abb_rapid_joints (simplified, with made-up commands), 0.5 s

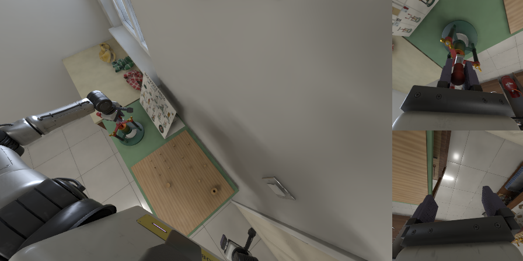R joints -58 15 -6 137 3 -78 15, 50 -250 203, 0 0 -100, 0 -100 0, 94. L joints -30 74 5 102 65 -67 -60, 322 581 292, 3 8 -100, -96 -29 -6, 24. Torso joints 617. Base. Head 27 68. Camera 211 26 961, 33 17 -93, 46 -89 0
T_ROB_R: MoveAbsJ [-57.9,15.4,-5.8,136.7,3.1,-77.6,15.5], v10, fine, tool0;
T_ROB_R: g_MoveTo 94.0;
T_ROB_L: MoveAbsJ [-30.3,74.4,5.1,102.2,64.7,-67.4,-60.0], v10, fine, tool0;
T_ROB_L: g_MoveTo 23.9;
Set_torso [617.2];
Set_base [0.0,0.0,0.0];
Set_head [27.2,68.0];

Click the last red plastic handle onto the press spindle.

T_ROB_L: MoveAbsJ [-28.5,73.7,3.0,101.3,64.0,-67.0,-60.3], v20, fine, tool0;
T_ROB_L: g_MoveTo 11.7;
